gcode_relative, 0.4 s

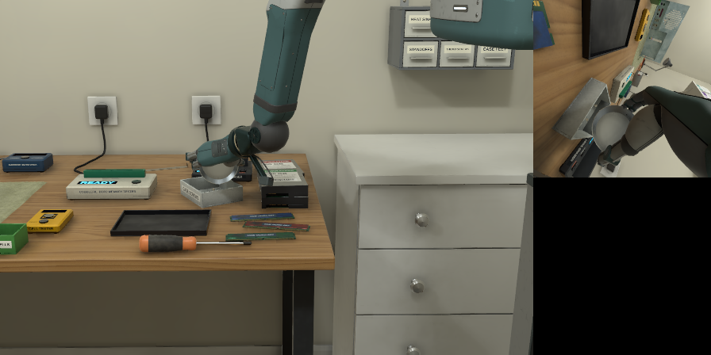R 478 -536 88, 0 -90 -43, 100 2 -3, 82, tips 15 -5 125, 21 94 125, 4 91 125. Camera 378 842 444, -1 -96 -27, -100 1 0

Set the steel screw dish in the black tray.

G91 G1 X1.2 Y-12.4 Z8.0 A23.4 B0.3 C-11.8 S67.4
